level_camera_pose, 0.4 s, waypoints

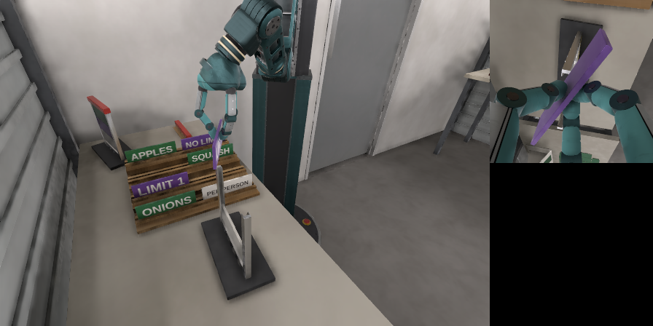R -55 253 498, -6 97 -24, 100 6 -1, 1, tips 0 -13 152, 6 4 150, -6 3 151. Base. Camera 519, -1 56 83, 100 1 0
R486563375494597476600506499001t500500500i500500500m500500500 B500500500

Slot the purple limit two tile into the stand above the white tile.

R490561362498600503594501535009t500523486i485485487m516484486
